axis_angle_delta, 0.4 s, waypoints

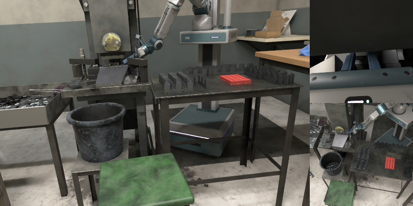R 657 -266 800, 68 -60 -42, -71 -68 -18, 26. Base. Camera 1737 572 983, -81 -49 -32, -50 87 -5

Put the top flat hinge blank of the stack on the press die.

position: -1.0 0.8 0.1; rotation: -0.66 0.56 0.50 3.2
